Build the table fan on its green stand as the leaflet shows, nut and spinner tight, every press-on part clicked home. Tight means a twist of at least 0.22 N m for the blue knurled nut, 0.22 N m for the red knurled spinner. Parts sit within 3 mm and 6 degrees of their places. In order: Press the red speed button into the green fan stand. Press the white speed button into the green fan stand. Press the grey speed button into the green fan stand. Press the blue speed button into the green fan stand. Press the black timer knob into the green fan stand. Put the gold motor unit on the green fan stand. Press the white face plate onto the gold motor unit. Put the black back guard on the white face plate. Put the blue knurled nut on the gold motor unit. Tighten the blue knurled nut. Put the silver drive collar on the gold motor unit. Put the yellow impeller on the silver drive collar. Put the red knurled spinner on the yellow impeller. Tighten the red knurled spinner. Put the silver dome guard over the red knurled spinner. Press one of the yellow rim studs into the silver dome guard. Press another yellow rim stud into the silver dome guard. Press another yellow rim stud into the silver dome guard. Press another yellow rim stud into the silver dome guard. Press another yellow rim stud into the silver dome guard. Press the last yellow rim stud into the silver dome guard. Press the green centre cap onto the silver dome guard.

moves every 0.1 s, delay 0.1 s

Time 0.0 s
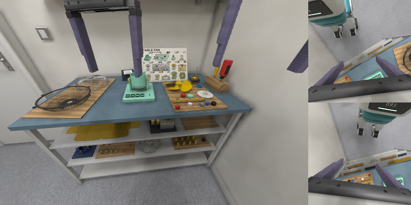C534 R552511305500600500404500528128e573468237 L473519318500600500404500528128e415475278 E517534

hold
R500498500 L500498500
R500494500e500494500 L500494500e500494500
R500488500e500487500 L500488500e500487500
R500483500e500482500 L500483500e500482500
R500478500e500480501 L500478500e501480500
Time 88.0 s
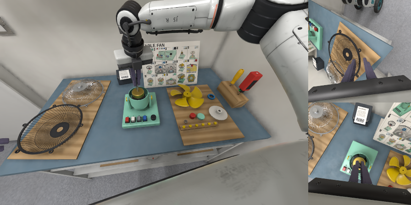C550 R478578350490598520593502536008e557506316 L344608286538584539441554441029e366531205 E485550

R501500501501500499500
R501500501501499499500
hold
hold
R500500500
R501500500
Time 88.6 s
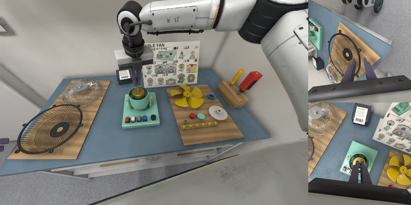C550 R479578350490597520593502536008e557506316 L344608286538584539441554441029e366531205 E485550

R501500500500498499500
R501500499
R500500499500500498500
R500500499500501498500
hold
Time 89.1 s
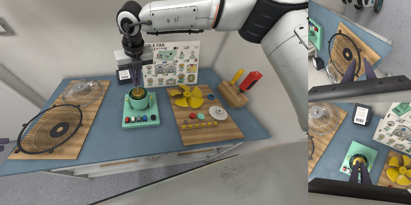C550 R478578350491597521593501537008e557506316 L344608286538584539441554441029e366531205 E485550

R501500500500501499500
hold
R501499499500502499500
R501499499500503499500
hold
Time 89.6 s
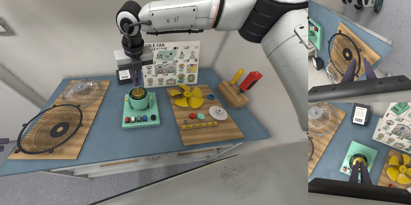C550 R479578349492597521594501534008e557505316 L344608286538584539441554440029e366531205 E485550

hold
hold
R501500499500499500500
hold
hold
hold
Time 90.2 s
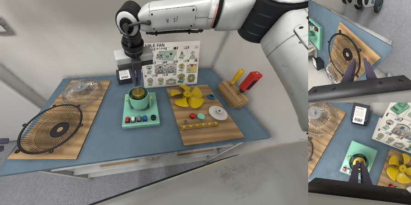C550 R479578349492597521594501534008e557506316 L344608286538584539441554441029e366531205 E485550

hold
R500500498
R499499499
hold
R500500500
R500499501
R501499501
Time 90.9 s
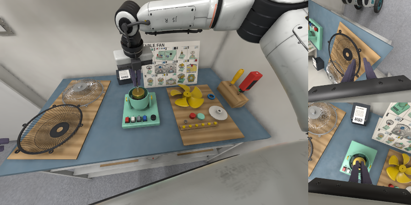C550 R479578349492598520594500534008e556506316 L344608286538584539441554441029e366531205 E485550

R501499500
R502499500
hold
R503500500
R502500499
